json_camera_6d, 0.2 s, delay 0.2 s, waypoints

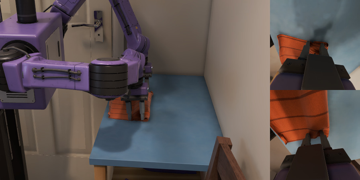R 5 94 1207, 7 91 40, 99 -2 -12, 35. L 29 7 1403, 7 91 40, 99 -2 -13, 36. Base. Camera 1377, 2 -91 -41
{"right": {"position": [0.005, 0.094, 1.207], "rotation": [0.096, -0.409, 0.908, 0.993, -0.023, -0.115], "gripper": 0.035}, "left": {"position": [0.029, 0.007, 1.403], "rotation": [0.107, -0.408, 0.907, 0.992, -0.023, -0.127], "gripper": 0.036}, "base": [0.000, 0.000, 0.000]}

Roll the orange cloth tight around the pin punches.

{"right": {"position": [0.012, 0.097, 1.207], "rotation": [0.096, -0.408, 0.908, 0.993, -0.023, -0.115], "gripper": 0.016}, "left": {"position": [0.036, 0.010, 1.405], "rotation": [0.108, -0.407, 0.907, 0.992, -0.022, -0.128], "gripper": 0.016}, "base": [0.000, 0.000, -0.001]}
